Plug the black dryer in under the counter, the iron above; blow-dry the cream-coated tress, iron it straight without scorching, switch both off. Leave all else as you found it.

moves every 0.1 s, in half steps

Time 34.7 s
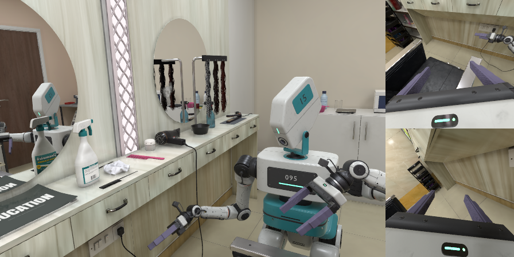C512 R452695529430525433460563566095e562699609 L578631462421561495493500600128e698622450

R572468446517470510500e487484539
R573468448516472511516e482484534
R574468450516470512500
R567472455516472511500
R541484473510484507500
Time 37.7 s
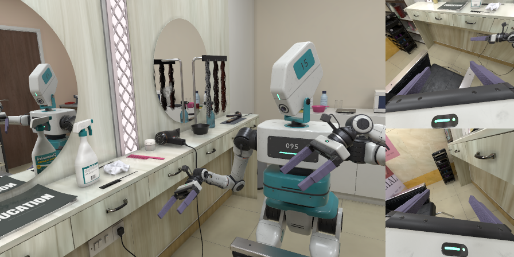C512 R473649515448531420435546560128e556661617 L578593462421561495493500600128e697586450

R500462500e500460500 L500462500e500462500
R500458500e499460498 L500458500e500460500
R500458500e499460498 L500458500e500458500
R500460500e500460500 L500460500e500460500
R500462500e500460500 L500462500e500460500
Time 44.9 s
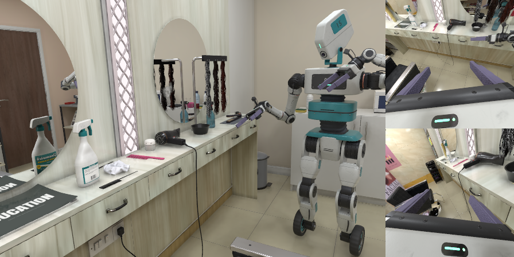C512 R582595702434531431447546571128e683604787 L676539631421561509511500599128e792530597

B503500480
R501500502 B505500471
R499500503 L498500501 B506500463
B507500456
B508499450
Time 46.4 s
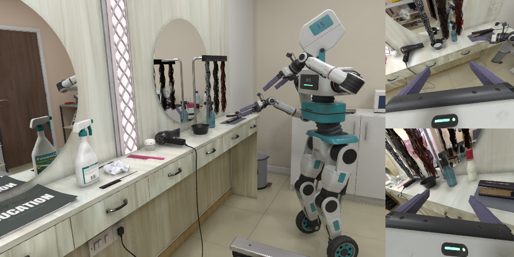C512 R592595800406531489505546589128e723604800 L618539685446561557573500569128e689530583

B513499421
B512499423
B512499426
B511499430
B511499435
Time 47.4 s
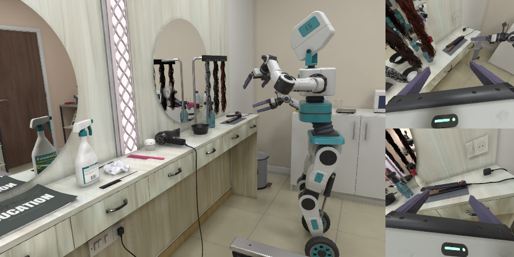C512 R634595851411531533545546577128e751604791 L605540737478561576596500528128e620530616

B504500476
R499500498 B503500484
R497500499 L499500498 B502500492
hold
R499500498
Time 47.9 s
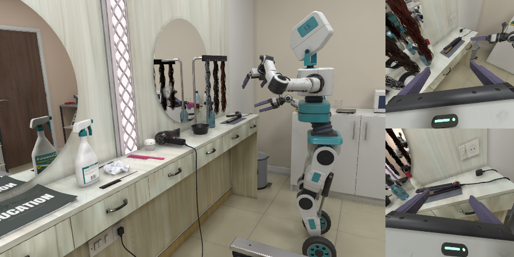C512 R638595854412531537548546575128e753604790 L605540741481561577597500524128e614530621

hold
hold
hold
R500502504502500499500
R503508516505498496500
R508518538510496489500
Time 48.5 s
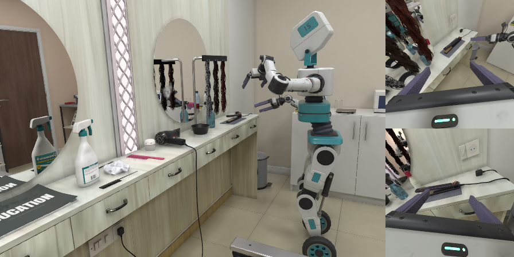C512 R638595855413532537548544576128e754604791 L605540741481561577597500525128e614530621

R514526562518496481500e519476557
R519524581523496479500e522466574
R523518597527496477500e522456580
R524508603529496476500e518452580
R523498597527498477500e512452571
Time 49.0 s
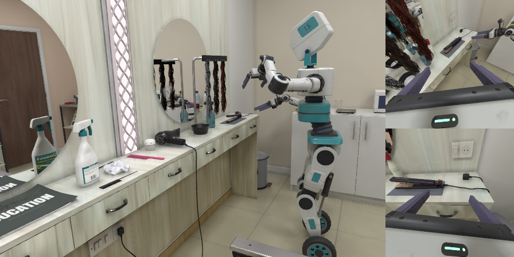C512 R643601878418540541550516585128e759593810 L605539741481561577597500524128e614530621

R521492582522500481500e506458558
R515490559516500486500e503468540
R508492534508500494500
hold
hold
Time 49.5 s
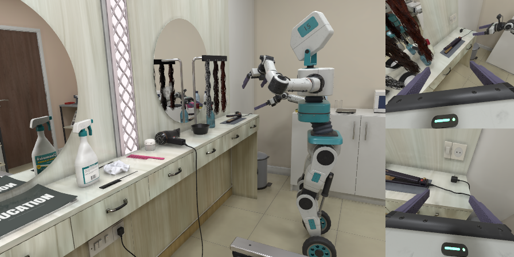C512 R646599892422542546550500586128e760586820 L605539741481561577597500525128e614530621

R500498500500500500460 L473516464497492499500
R498498501500500500460 L446532428497482497500
R499498498502502499460 L437538412497478497500
L438538414496478500500
R500502500500500500460 L437538417496478500500
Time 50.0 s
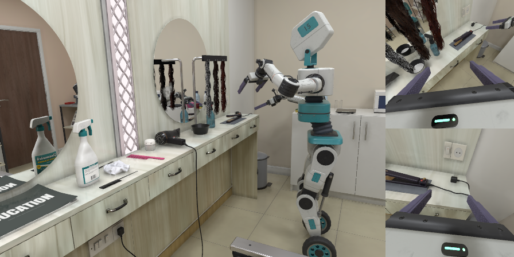C512 R646599892422542547551499586104e760587820 L593547724471564571592499538128e625534608

R501500502500500500481 L436538415495478498500
R500500500 L437538412495478498500
L438538414495478498500
L438538414495478498500
L438540414495478498500
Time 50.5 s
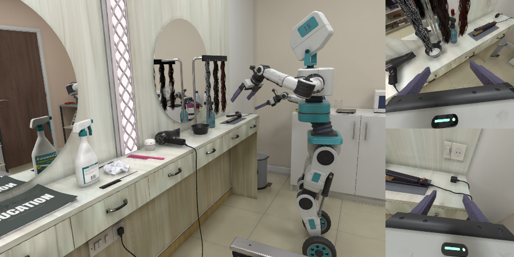C512 R646599892422542547551499586085e760587820 L576558700458567561583500556128e640534597

L438540414495478498500
L439538413495478498500
L439536413495478498500
L438538414495478498500
L438540414495478498500
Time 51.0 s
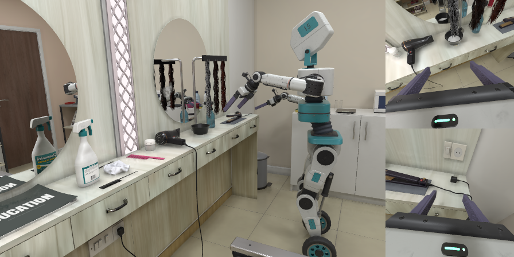C512 R646599892422542547551499586085e760587820 L559568676449570549570501572128e648533593

L439538411495478498500
L439536411495478498500
L439538413495478498500
L440538415496478500500
L439538413496478500500
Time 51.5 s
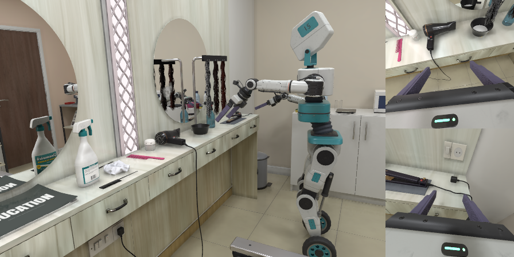C512 R646599892422542547551499586085e760587820 L542579652442573535554502584128e648534593

L441536412495478498500
L445536420495480498500
L465522450496486500500
L488506483
hold
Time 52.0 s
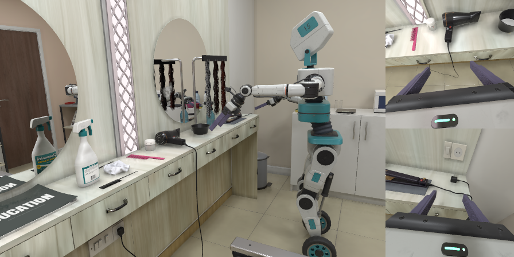C512 R646599892422542547551499586085e760587820 L531586636439575524542505591128e644536595

hold
L500500500 B501500500
B508500499
B520500496
B534500493
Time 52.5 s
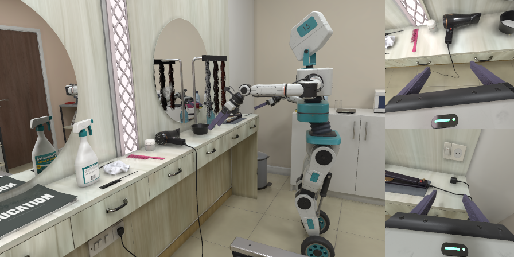C512 R644598893422542547552499586085e757587821 L528585638438575524542505591128e640536596

B546500491
B555499490
B559499489
B559499488
B555500489
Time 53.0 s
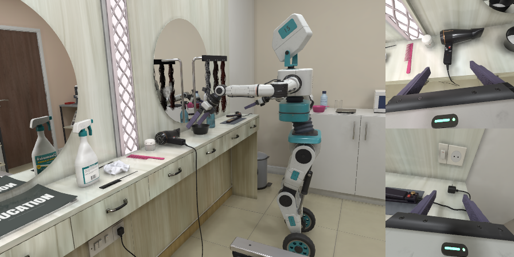C512 R624599907424542550555499584085e734587830 L498586656440575527546505589128e608536610

B548500490
B538500492
B525500495
B510500498
hold
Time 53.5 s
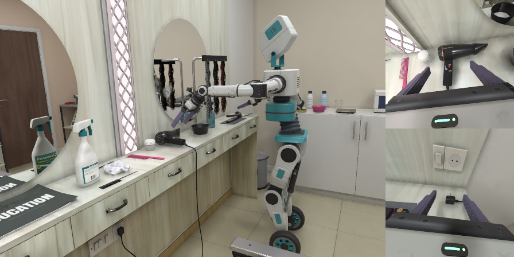C512 R611599916426543552557499582085e720587836 L479586668441575528548505588128e588536619

hold
hold
hold
hold
hold
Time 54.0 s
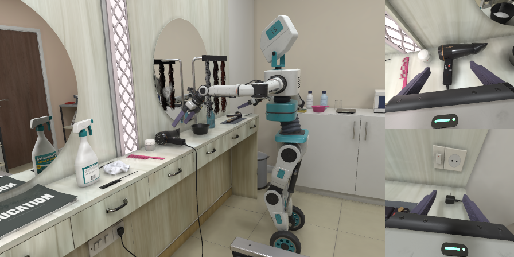C512 R612599915426542552557499582085e720587835 L480586668440575528548505588128e589536619

R495528509500498500488
R488554518500496500482
R486560522498496501500
R485550520498496501481
R483538516
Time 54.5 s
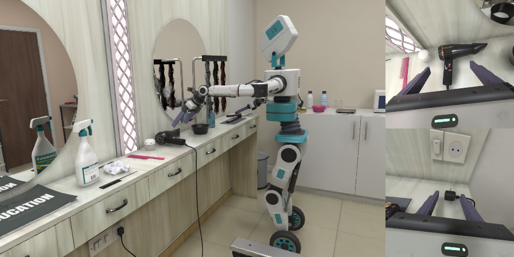C512 R609610919424542549554500584066e718586838 L480586668440575528548505588128e589536619

R482524513
R488512508
hold
hold
R502498499500500500460
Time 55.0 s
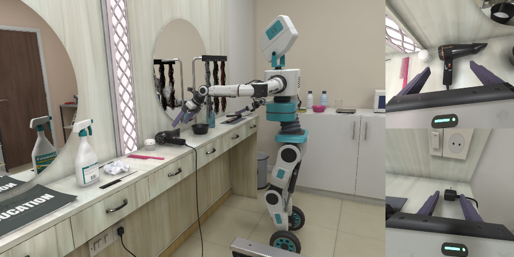C512 R606614921424542549554500584066e715587840 L480586668440575528548505588128e589536619

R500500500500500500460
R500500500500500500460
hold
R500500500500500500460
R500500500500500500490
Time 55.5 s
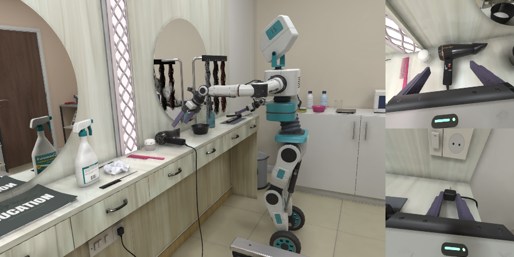C512 R607614921424542549554500584039e715587840 L480586668440575528548505588128e589536619

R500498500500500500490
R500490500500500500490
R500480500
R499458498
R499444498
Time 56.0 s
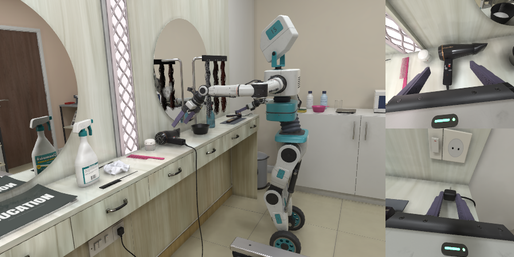C512 R607609921424542549554500584040e715586840 L480586668440575528548505588128e589536619

R500458500
R500486500501500502490
R500500500501500502490
R500500500502500499490
R500500500502500499490
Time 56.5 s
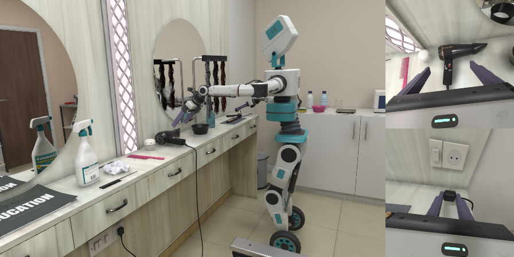C512 R607604921424542549554500584039e716585841 L480586668440575528548505588128e589536619

R500500500500500500490
hold
hold
hold
hold
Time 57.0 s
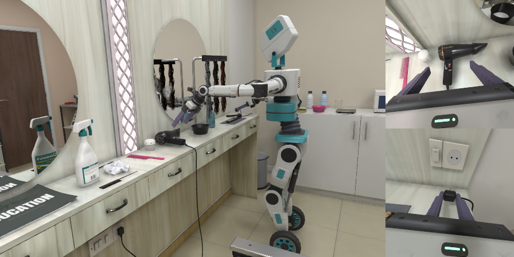C512 R607604921424542549554500584039e716585841 L480586668440575528548505588128e589536619

hold
hold
hold
hold
hold
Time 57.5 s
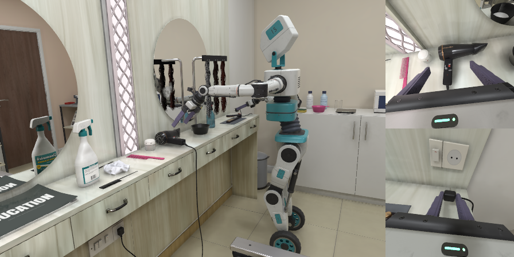C512 R607604921424542549554500584039e716585841 L480586668440575528548505588128e589536619

hold
R496492502486500508500
R495484502474498516500
R494480505470498520500
R495480504470500520500
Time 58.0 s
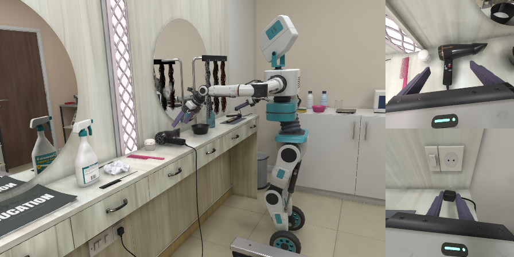C512 R606601922419542542553519583039e715583844 L480586668440575528548505588128e589536619

R495480504470500520500
R493480503470498520500
R494480505470498520500
R494480505470500520500
R495482502470500520500
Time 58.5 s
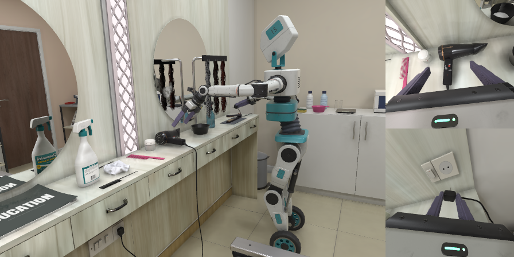C512 R604596923412537530546551573039e711583847 L480586668440575528548505588128e589536619

R495482502470498520500
R495480504468498521500
R494478505468500521500
R494480505470500520500
R495480504470498520500
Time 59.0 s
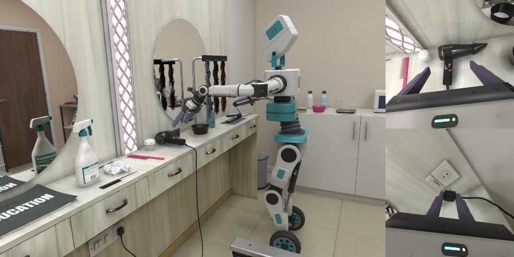C512 R603590924406527519533578553039e706584849 L480586668440575528548505588128e589536619

R495478504470498520500
R494478505469500518500
R492480506469500518500
R491482509468500521500
R484486514468498521500
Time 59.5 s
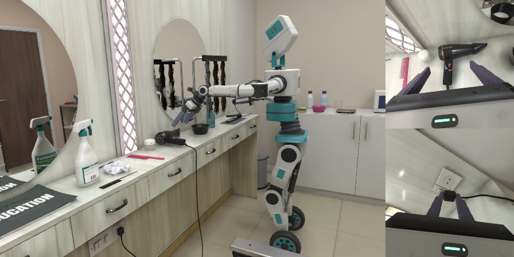C512 R601585926402513512516595527039e700584851 L480586668440575528548505588128e589536619

R478490519470498520500
R474490520470500520500
R476492519471500517500
R486496513483500510500
R495498504
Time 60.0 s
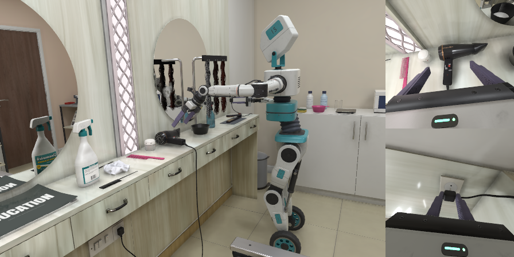C512 R595583931400500509500600502039e690583855 L480586668440575528548505588128e589536619

R500500500498502501500
hold
hold
hold
hold
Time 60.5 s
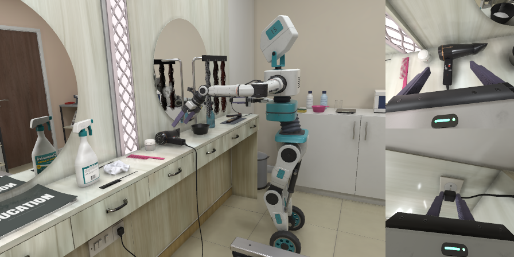C512 R595583931400500510500600501039e690584854 L480586668440575528548505588128e589536619

hold
hold
hold
hold
hold
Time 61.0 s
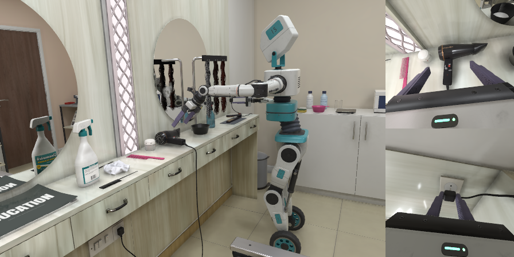C512 R595583931400500510500600501039e690584854 L480586668440575528548505588128e589536619

hold
R494500505501498502500
R486502508499496503500
R486502508
R488500508
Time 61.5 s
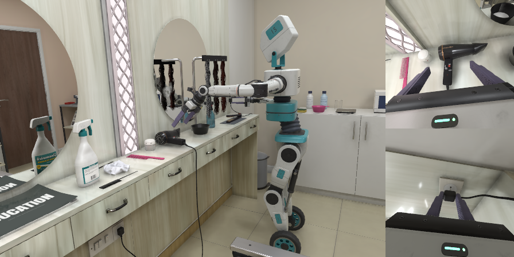C512 R593583932400499508499600501039e686582856 L480586668440575528548505588128e589536619

R490500507
R490500507
R494498505500500500500
hold
hold
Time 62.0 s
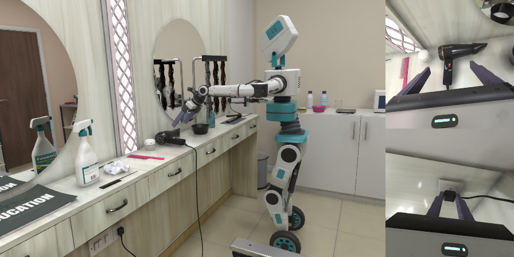C512 R591583933400500507500600501039e684581857 L480586668440575528548505588128e589536619

R486500508
R476500515
R471500517
R471498519
R471498519
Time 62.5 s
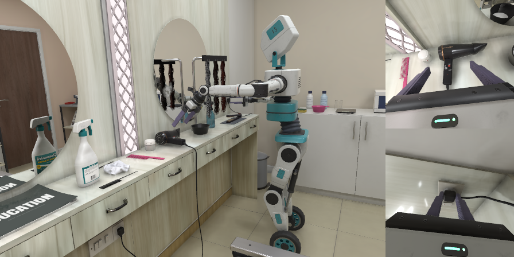C512 R588583935400500506500600501039e679577860 L480585668440575528548505588128e589536619

R479500512
R493500503 L496504502
R505500496
R506500495 L498502501
hold
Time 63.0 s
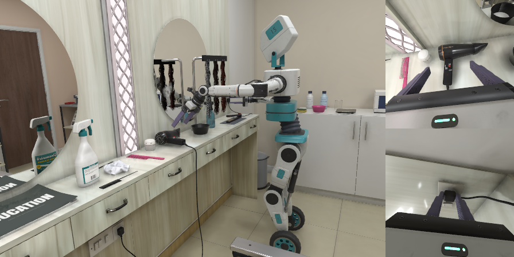C512 R588583935400500508500600501039e681579859 L480586668440575528548505588128e589536619

hold
R505498496 L499498503
hold
hold
R501500497 L503500497
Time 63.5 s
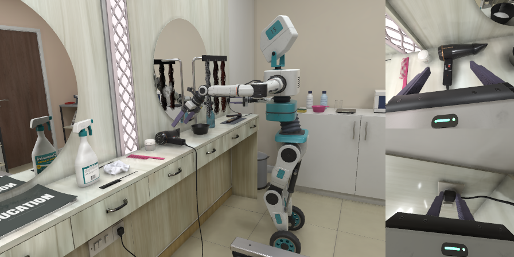C512 R588583934400500508500600500039e682579858 L479586668440575528548505588128e589536619

R498500501501498502523
R498500501
hold
hold
hold
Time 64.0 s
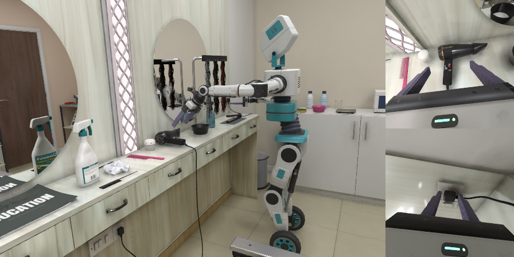C512 R588583935400499508499600501062e681579859 L480586668440575528548505588128e589536619

hold
R500500500
R506500499
R519500498
R547500497
R573500492503500497500
